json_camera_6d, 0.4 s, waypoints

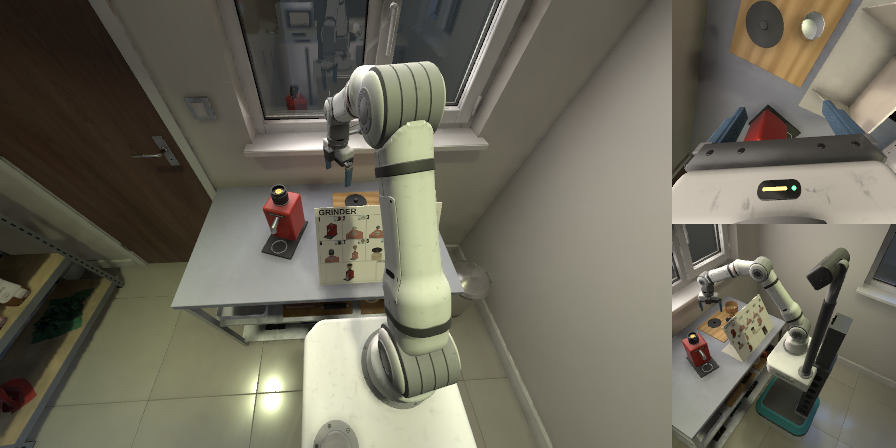R 6 -180 807, 0 62 78, 57 64 -51, 110. Base. Camera 1600, 0 -62 -78
{"arm": {"position": [0.006, -0.180, 0.807], "rotation": [0.822, -0.445, 0.355, 0.569, 0.643, -0.513], "gripper": 0.110}, "base": [0.000, 0.000, 0.000]}

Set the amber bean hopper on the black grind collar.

{"arm": {"position": [0.104, -0.187, 0.835], "rotation": [0.488, -0.684, 0.542, 0.873, 0.378, -0.310], "gripper": 0.110}, "base": [0.000, 0.000, 0.000]}
